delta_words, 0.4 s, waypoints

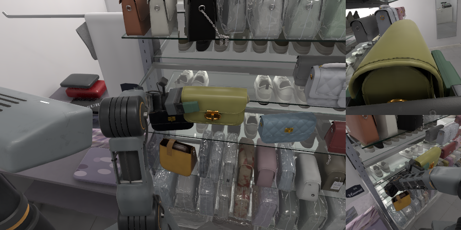R 40 499 673, 96 -17 -21, -21 1 -98, 71. Camera 781, -6 64 76, 100 9 0

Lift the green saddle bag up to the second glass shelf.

R right 6 up 66 away 53 cw 2 close 10
